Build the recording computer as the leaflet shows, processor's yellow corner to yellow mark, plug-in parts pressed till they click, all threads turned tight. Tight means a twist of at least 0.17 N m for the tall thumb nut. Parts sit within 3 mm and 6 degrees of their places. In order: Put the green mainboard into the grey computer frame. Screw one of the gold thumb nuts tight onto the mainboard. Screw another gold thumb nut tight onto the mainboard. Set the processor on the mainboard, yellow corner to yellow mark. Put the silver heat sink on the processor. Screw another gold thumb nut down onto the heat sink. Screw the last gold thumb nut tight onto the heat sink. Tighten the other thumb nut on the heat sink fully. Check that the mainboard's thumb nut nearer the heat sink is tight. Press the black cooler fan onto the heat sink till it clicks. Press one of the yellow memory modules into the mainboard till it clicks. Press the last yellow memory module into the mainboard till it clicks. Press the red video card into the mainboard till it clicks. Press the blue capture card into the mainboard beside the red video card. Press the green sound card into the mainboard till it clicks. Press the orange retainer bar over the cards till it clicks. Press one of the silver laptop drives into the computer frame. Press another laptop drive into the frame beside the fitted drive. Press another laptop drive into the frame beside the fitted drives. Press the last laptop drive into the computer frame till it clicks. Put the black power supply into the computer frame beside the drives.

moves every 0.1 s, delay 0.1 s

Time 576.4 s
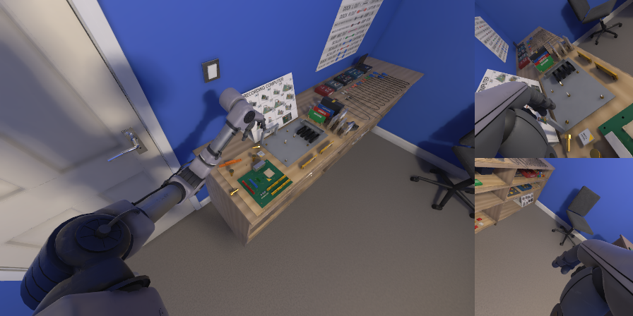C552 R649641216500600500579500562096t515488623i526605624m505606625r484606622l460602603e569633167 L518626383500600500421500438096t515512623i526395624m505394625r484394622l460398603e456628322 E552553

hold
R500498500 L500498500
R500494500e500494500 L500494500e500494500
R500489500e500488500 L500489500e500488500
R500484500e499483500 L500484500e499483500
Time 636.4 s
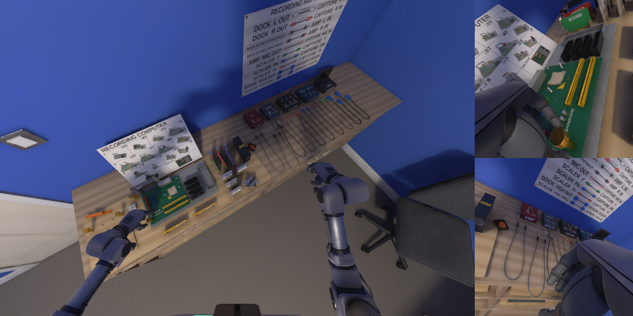C566 R588670306500600500499500600031t515523624i523570625m505570626r487570622l467570609e588649206 L393713265500600498476499403016t515475624i522431625m505457574r489460566l473462559e390620175 E500566

L501501499501457501500
L501501500501454501500
L501500500501450502500
L501499500500446502500
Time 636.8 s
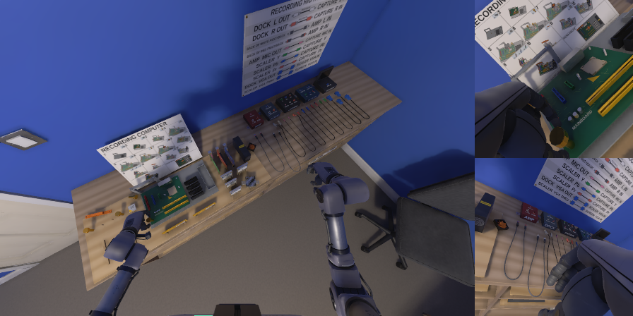C566 R588670306500600500499500600031t515523624i523570625m505570626r487570622l467570609e588649206 L393713264501600499544499410016t515475624i522431625m505457574r489460566l473462559e405630168 E500566

L502500500500444501500
L501500500500444501500t500498500i500501500
L502500500500444502500t500495500i499504500
L502499500499445502500t500495500
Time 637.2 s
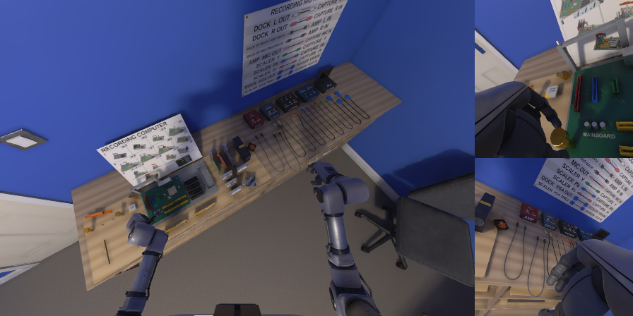C566 R588670306500600500499500600031t515523624i523570625m505570626r487570622l467570609e587649206 L393713264501600500595499468015t515474624i522432625m505457574r489460566l473462559e424642175 E500566

L502499501499463501500t500495500i499504500
L501499501499489501500t500496500i500499500
L499501499499517500500t501499500i500502500
L499501499499541500500t501494498i499507498m500500499r500500499l500500499
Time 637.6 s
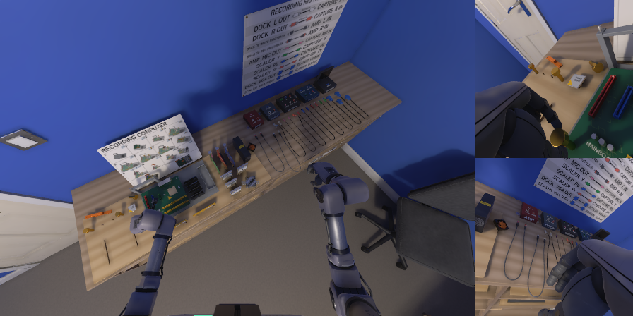C566 R588670306500600500499500600031t515523624i523570625m505570626r487570622l467570609e587649206 L394713264500600500600500509010t514470625i522434626m505457574r489460566l473462559e431649187 E500566

L497500499500553500500t501489496i499514496m500500497r500500497l500500497
L498499500500556500500t501486495i499514495
L499499501500555499500m500500497r500500497l500500498
L499499501501556499500t501486496i499513496m500500497r500500497l500500498
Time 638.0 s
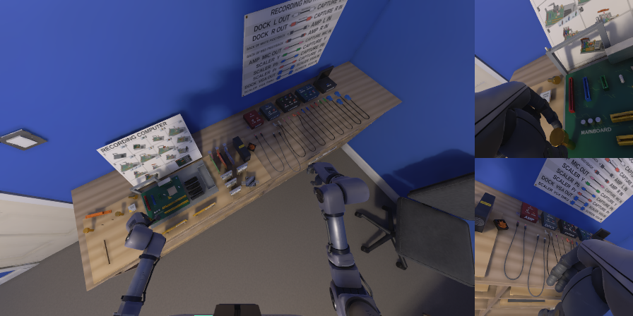C566 R588670306500600500499500600031t515523624i523570625m505570626r487570622l467570609e588649206 L393714264500600499577499437008t515469624i522436625m505457571r489460563l473462557e421641173 E500566

L499499501501553499500m500500497l500500498
L499499501501550499500m500500497r500500497l500500498
L499499501501546499500
L499499501500542499500m500500497r500499497l500499498
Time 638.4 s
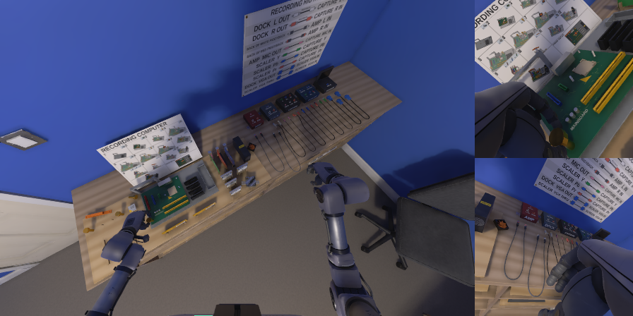C566 R588670306500600500499500600031t515523624i523570625m505570626r487570622l467570609e588649206 L393714265500600499514499401008t514469624i522436625m505456567r489460560l473462554e403628169 E500566

L500499501500539499500
L500499501500538499500m500500497r500499498l500499498
L500499501499539499500
L500499501499539500500m500499498r500499498l500499498
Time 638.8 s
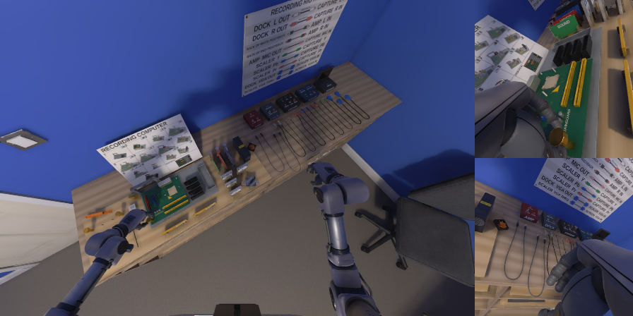C566 R588670306500600500499500600031t515523624i523570625m505570626r487570622l467570609e588649206 L393714265499600500459500409008t514469624i522436625m505456564r488458557l473461552e388619177 E500566

L501499502500543499500
L501499502500550499500
L502499502499555499500
L502499501499556499500t503488497r500499500
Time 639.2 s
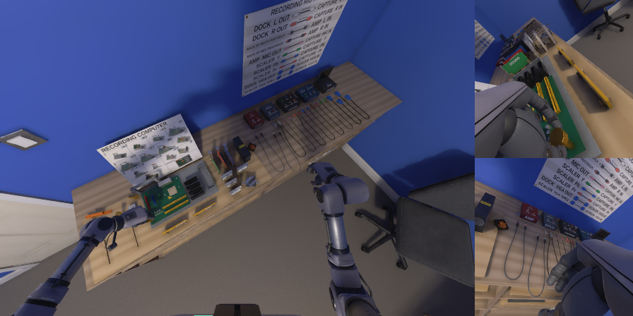C566 R588670306500600500499500600031t515523624i523570625m505570626r487570622l467570609e587649206 L393714265499600500412499453008t514469624i522436625m505455563r488458556l472460551e381617190 E500566

L502499501499543498500t501494498i499506498
L502499501499521499500t500499500i500499500r500501500
L501499500499492500500t499500500r500501500
L500499500500465500500i500499500
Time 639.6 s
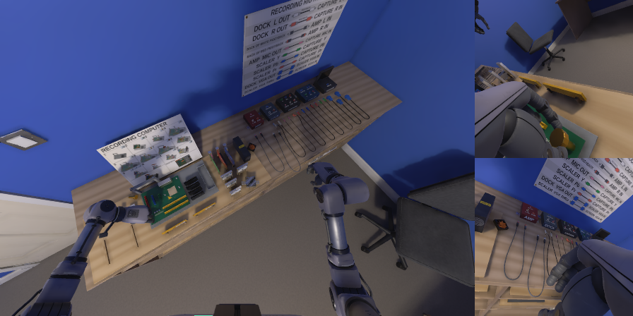C566 R588670306500600500499500600031t515523624i523570625m505570626r487570622l467570609e587649206 L394713266500600500400500497011t514472624i522435625m505455563r488458556l472460551e387627200 E500566

L499500500500450500500t500499499i500498500
L498500499500445500500t501500499i500498500
L499500499500448500500t501502499i500497500
L500500498501454500500i500498500
